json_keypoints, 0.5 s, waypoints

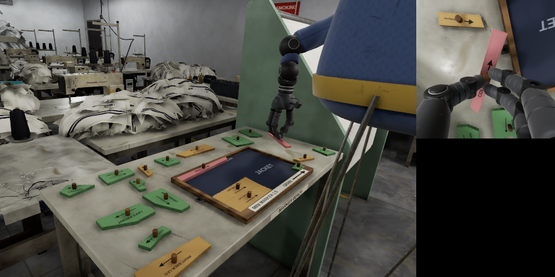R 480 -516 92, 0 0 -100, 39 92 0, 1, tips 0 -13 177, 15 13 179, -15 8 177. Base. Camera 47 505 427, 59 -73 -33, -76 -64 5
{"arm": {"points": [479.8, -516.7, 212.3, 475.7, -525.9, 92.3, 484.0, -506.5, 92.4], "thumb": [0.0, -12.7, 176.7], "index": [15.2, 13.4, 178.6], "middle": [-15.2, 8.2, 177.0]}, "base": [0.0, 0.0, 0.000]}

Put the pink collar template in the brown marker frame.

{"arm": {"points": [505.5, -469.7, 212.8, 507.3, -479.3, 92.8, 503.3, -459.7, 92.8], "thumb": [0.0, -9.7, 175.5], "index": [15.2, 8.2, 176.5], "middle": [-15.2, 7.9, 176.9]}}
